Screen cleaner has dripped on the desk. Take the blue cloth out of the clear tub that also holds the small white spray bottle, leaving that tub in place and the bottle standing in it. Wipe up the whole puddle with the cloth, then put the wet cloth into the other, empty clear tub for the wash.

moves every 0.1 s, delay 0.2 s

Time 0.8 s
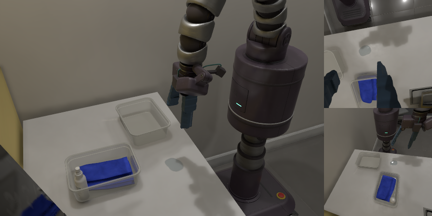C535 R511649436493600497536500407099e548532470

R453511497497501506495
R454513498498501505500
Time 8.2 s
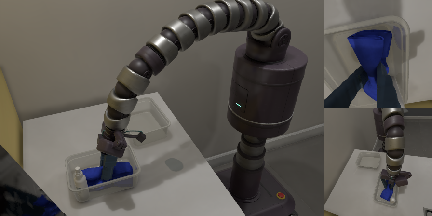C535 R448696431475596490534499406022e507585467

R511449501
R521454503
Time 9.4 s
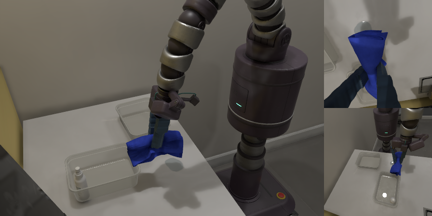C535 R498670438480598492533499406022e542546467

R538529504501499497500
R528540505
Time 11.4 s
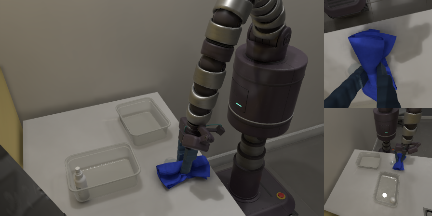C535 R517703441484598494534500406021e545569456

R494499521
R493499521
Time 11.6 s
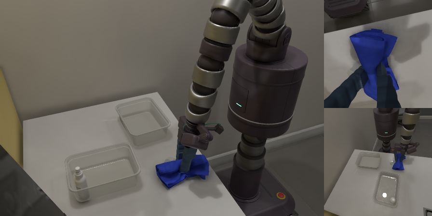C535 R516704444484598493534499406021e543569459

R492500520
R493500521
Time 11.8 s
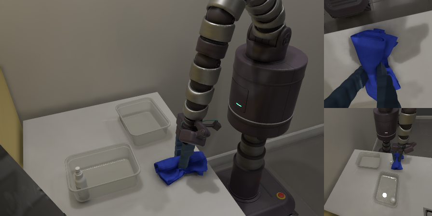C535 R514704449484598493534499406021e540569462

R494499521
R493500522
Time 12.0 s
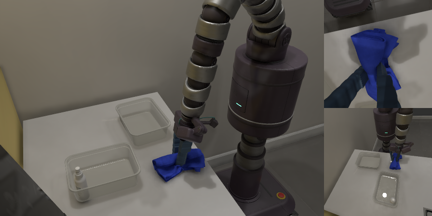C535 R512704453484598493534499406021e537568465

R493500522
R493500521
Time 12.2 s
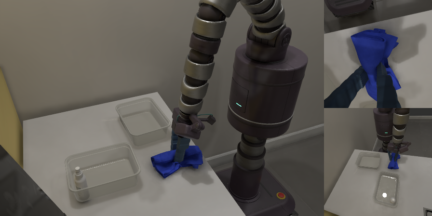C535 R511704457484598493534499406021e535568469

R491500520
R487500515
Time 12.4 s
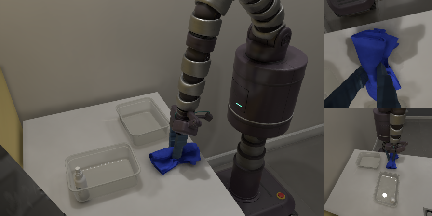C535 R509704462484598493534499406021e532568472

R481500506
R481500494
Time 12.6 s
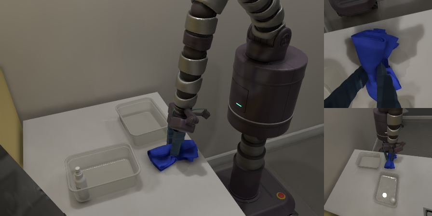C535 R506704465484598493534499406021e529568476

R490500482
R499499474
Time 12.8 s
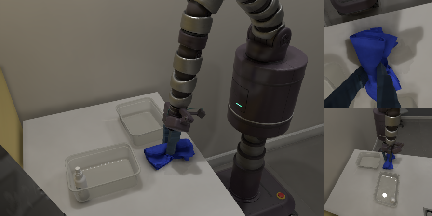C535 R502704465485599494534500406021e527569476

R506499472
R510500472
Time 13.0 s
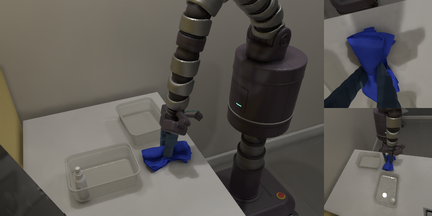C535 R501704459484599495533500406021e529570471

R511500473
R510499473
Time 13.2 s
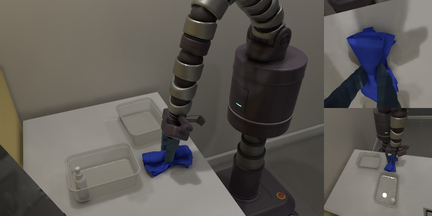C535 R503704453483598495534501406021e532570466

R510500473
R513500476
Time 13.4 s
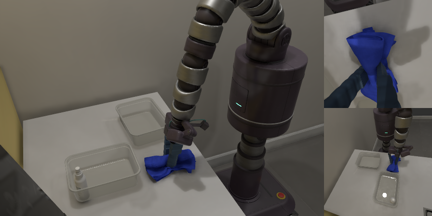C535 R506704446483598495533501406020e536571462

R519500480
R522500490
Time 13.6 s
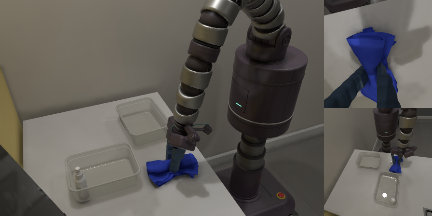C535 R508705441483598495533500406020e539571458

R523500503
R517500516
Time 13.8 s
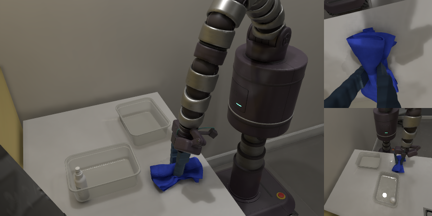C535 R513705438483598494534500406020e543571455

R504500525
R494500529
